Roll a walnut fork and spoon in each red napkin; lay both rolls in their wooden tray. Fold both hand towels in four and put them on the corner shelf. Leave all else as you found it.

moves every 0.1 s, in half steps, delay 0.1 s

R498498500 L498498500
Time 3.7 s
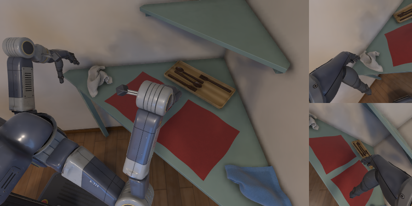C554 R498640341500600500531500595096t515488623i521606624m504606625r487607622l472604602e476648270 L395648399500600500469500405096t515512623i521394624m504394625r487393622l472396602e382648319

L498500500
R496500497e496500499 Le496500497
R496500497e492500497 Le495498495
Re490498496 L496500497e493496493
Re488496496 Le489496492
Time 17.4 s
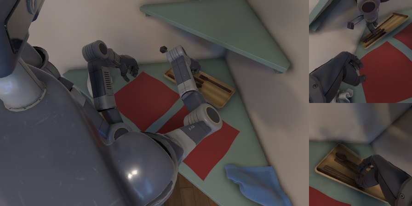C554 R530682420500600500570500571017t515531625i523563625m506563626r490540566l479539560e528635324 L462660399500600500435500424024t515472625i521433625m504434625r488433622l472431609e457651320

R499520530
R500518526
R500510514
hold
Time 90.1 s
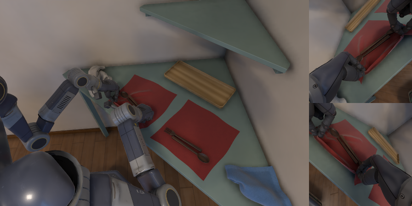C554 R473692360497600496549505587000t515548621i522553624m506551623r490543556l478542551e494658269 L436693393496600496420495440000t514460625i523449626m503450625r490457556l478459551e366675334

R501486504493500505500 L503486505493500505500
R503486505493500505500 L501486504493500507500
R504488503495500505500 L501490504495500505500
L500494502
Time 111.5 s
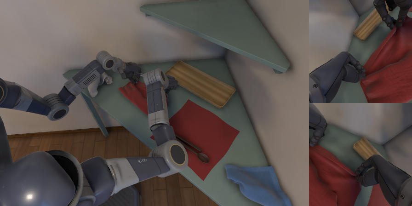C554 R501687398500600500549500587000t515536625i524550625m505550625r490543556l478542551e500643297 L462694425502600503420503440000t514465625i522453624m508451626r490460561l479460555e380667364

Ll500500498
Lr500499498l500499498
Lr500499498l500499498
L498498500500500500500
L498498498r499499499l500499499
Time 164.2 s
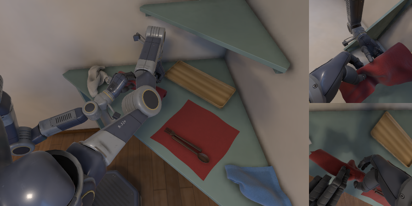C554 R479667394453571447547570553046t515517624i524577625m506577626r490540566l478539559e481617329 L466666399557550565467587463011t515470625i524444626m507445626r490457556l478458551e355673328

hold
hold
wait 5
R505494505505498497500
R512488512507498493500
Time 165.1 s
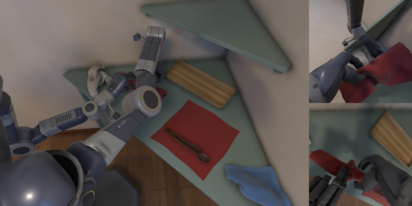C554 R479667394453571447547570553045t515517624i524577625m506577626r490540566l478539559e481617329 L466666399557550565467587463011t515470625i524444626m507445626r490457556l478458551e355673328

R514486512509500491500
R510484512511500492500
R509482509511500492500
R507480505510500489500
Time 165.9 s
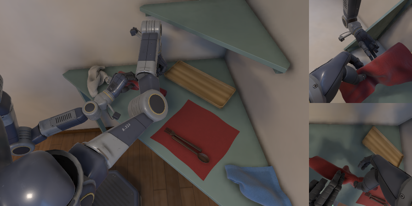C554 R483660399465584459556554564045t515517624i524577625m506577626r490540566l478539559e486619325 L466666399557550565467587463011t515470625i524444626m507445626r490457556l478458551e355673328

R513470484516500486500e533510473 L504496501493500505500
R513478482516500486500 L506496501486500510500
R516488478512500490500 L508494499486500514500
R518494476509500491500 L510494500486500514500
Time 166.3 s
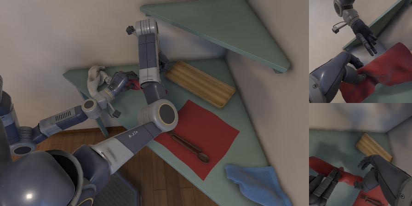C554 R486654397474592470560540569045t515517624i524577625m506577626r490540566l478539559e494622319 L466666399556554563465584459011t515470625i524444626m507445626r490457556l478458551e356673328

R520498473509500491500 L508494501486500514500
R521500467509500491500 L508494501486500514500
R522498461509500493500 L508496499484500514500
R525498457509500493500 L508496499484500514500
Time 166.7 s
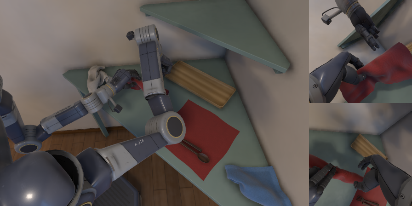C554 R491654391481596478563529572045t515517624i524577625m506577626r490540566l478539559e499627312 L468666400548567556456574449011t515470625i524444626m507445626r490457556l478458551e362674330

R530500452507500491500 L508496501486500514500
R530500448507500491500 L510494504486500514500
R533500444509500491500e524524439 L508494501484500512500
R536500439509500491500 L508496501484500512500
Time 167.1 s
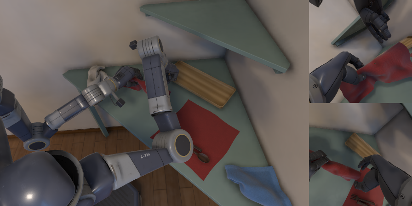C554 R498654381487598485565520574045t515517624i524577625m506577626r490540566l478539559e503633301 L470665400541578547448562441011t515470625i524444626m507445626r490457556l478458551e369675333

R537500433509500493500 L508496501486500514500
R537500429509498493500 L508496501486500514500
R540502427507500491500 L508494501484500514500
R542502424507500491500e503528417 L508494503484500514500
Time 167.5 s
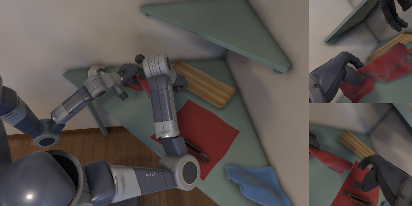C554 R507654367493599493565510575045t515517624i524577625m506577626r490540566l478539559e507640285 L472665400533587538443550435011t515470625i524444626m507445626r490457556l478458551e378674337

R543502420507500491500 L508496503486500514500e548490514
R541502421507500493500 L508496503486500512500
R524500449505500497500 L504496501491500507500
R507498483502500498500
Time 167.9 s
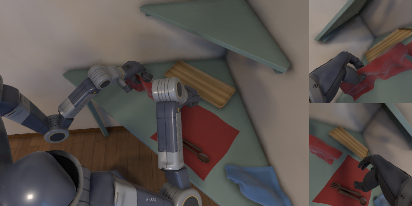C554 R517655350499600499566501575045t515517624i524577625m506577626r490540566l478539559e505647266 L474665400523593527438536430010t515470625i524444626m507445626r490457556l478458551e388672341

hold
hold
hold
hold
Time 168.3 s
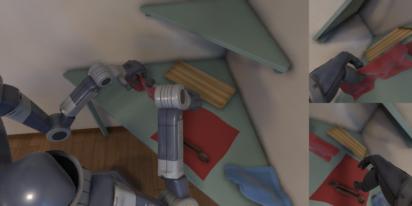C554 R518655348500600500566500575045t515517624i524577625m506577626r490540566l478539559e504648264 L474665400523594526438534429010t515470625i524444626m507445626r490457556l478458551e389671341

hold
R498500502
L496498501
hold
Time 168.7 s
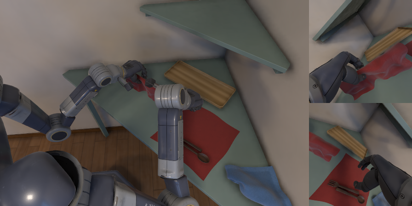C554 R518655348500600500566500575045t515517624i524577625m506577626r490540566l478539559e504648264 L474664400523594526438534429010t515470625i524444626m507445626r490457556l478458551e388671341

hold
hold
hold
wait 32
B505499500
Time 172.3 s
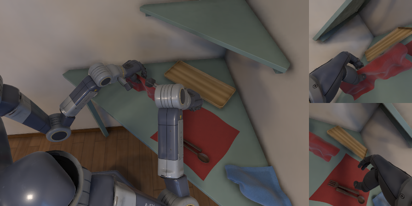C554 R518655348500600500566500575045t515517624i524577625m506577626r490540566l478539559e504648264 L474664401523594526438534429010t515470625i524444626m507445626r490457556l478458551e388671341

B515498500
B528496500
L505504505 B539494499
B546493499
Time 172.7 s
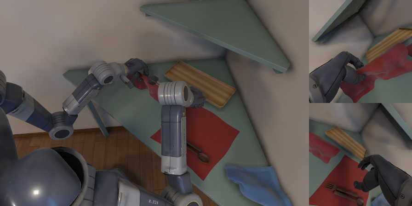C554 R522654352500600500566500575045t515517624i524577625m506577626r490540566l478539559e509648269 L478664404523594526438535429010t515470625i524444626m507445626r490457556l478458551e393671345

B548492499
B547493499
B541494499
B532495500
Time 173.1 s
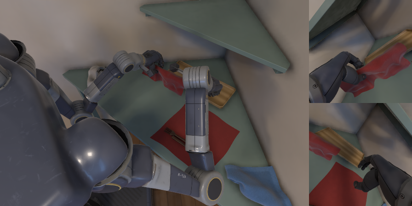C554 R537655364500600499566501575045t515517624i524577625m506577626r490540566l478539559e525648282 L493665417523594526438534429010t515470625i524444626m507445626r490457556l478458551e409671359

B520497500
hold
hold
hold
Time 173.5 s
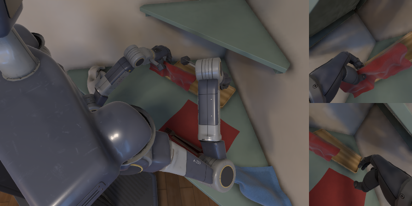C554 R547655372500600500566501575045t515517624i524577625m506577626r490540566l478539559e532648288 L503665425522594526438534429010t515470625i524444626m507445626r490457556l478458551e417671365

R498498500
hold
hold
hold
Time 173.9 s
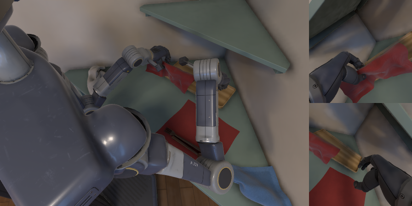C554 R546655371500600500566500575045t515517624i524577625m506577626r490540566l478539559e532648288 L502664424523594526438534430010t515470625i524444626m507445626r490457556l478458551e416671365

hold
hold
hold
hold
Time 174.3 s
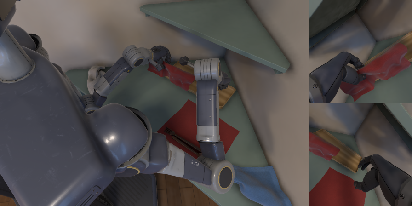C554 R546655372500600500566500575045t515517624i524577625m506577626r490540566l478539559e532648288 L502664424523594526438534430010t515470625i524444626m507445626r490457556l478458551e417671365

hold
R498498498 L502498500
R503500480 L518498501501502496500
R508504465 L536496502501506494500
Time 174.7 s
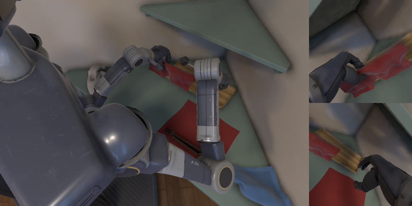C554 R546655372500600500566500575045t515517624i524577625m506577626r490540566l478539559e532648288 L503665424523594526438534430010t515470625i524444626m507445626r490457556l478458551e417671365

R509506457 L544498501501508492500
R509506455 L546498503501508492500
R511504457 L544498505501506492500
R511504457 L543496507502506490500
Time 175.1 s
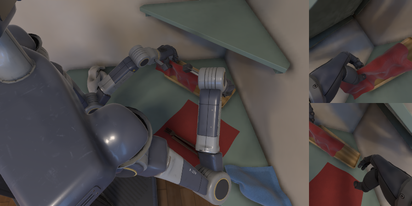C554 R549656363500600500566500575045t515517624i524577625m506577626r490540566l478539559e529652281 L512664425529592525436538433010t515470625i524444626m507445626r490457556l478458551e421670367

R511504457 L541498507502508490500
R509504457 L539498508503508492500
R509504457e481508467 L539498510503506492500e528490492
R511506457 L539496512501506492500e541486468
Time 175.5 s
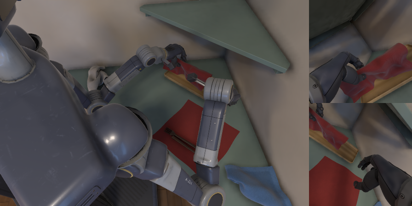C554 R551657355500600500566500575045t515517624i524577625m506577626r490540566l478539559e524655274 L521664426535590525435542436010t515470625i524444626m507445626r490457556l478458551e425668369

R511506457 L537498510501508492500e550480451
R509504457 L535500510503506492500e539482468
R509504457 L535502512503502494500
R510504461 L532500517503502496500
